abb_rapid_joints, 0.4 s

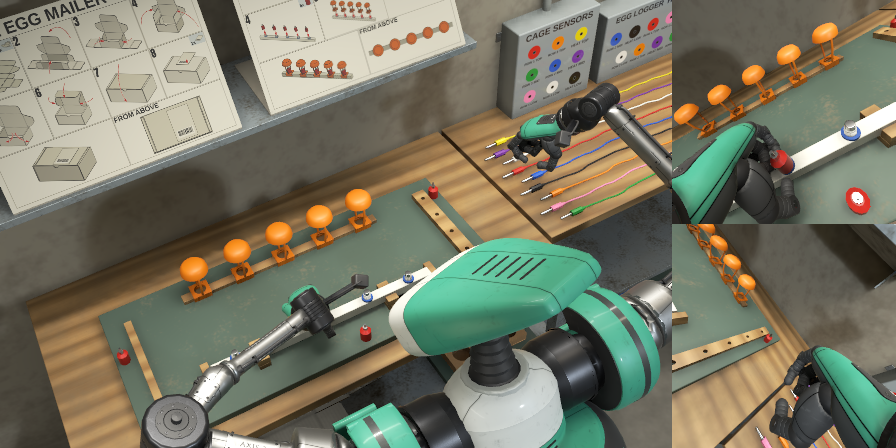R joints 117 84 -71 99 102 -80 -8, 531 -396 183, 1 1 -100, 90 43 1, 10, tips 17 30 106, 18 65 108, 6 44 74, -10 40 66, -21 39 60. L joints 143 60 -121 134 66 -58 86, 500 119 45, 1 -20 -98, -100 0 -1, 16, tips 17 -25 106, 17 -68 108, 7 -43 75, -10 -40 66, -21 -39 60. Torso joints 110. Base. Camera -423 447 1306, 65 -27 -71, -46 -88 -9
T_ROB_R: MoveAbsJ [117.1,84.4,-71.2,99.0,101.7,-79.8,-8.2], vmax, fine, tool0;
T_ROB_R: g_MoveTo 9.5;
T_ROB_R: Set_thumb [17.2,29.6,106.0];
T_ROB_R: Set_index [17.7,64.6,107.5];
T_ROB_R: Set_middle [6.5,43.6,73.7];
T_ROB_R: Set_ring [-9.7,40.3,66.0];
T_ROB_R: Set_little [-20.9,38.8,59.8];
T_ROB_L: MoveAbsJ [143.4,59.8,-121.5,133.9,65.5,-58.3,86.2], vmax, fine, tool0;
T_ROB_L: g_MoveTo 15.8;
T_ROB_L: Set_thumb [16.8,-25.0,106.4];
T_ROB_L: Set_index [17.3,-68.4,107.8];
T_ROB_L: Set_middle [6.6,-43.2,74.6];
T_ROB_L: Set_ring [-9.6,-40.4,66.0];
T_ROB_L: Set_little [-21.3,-39.3,59.8];
Set_torso [110.2];
Set_base [0.0,0.0,0.0];

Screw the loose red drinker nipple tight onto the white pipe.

T_ROB_R: g_MoveTo 9.7;
T_ROB_R: Set_thumb [17.2,29.5,106.1];
T_ROB_R: Set_index [18.2,63.8,107.5];
T_ROB_R: Set_middle [6.5,43.7,73.5];
T_ROB_R: Set_ring [-9.7,40.2,65.2];
T_ROB_R: Set_little [-20.7,38.7,59.8];
T_ROB_L: MoveAbsJ [143.4,59.7,-121.5,133.8,65.5,-58.3,86.2], vmax, fine, tool0;
T_ROB_L: g_MoveTo 8.4;
T_ROB_L: Set_thumb [17.8,-30.0,106.4];
T_ROB_L: Set_index [17.5,-62.5,107.9];
T_ROB_L: Set_middle [6.7,-43.1,74.6];
T_ROB_L: Set_ring [-9.6,-40.4,65.4];
T_ROB_L: Set_little [-21.2,-39.3,59.8];
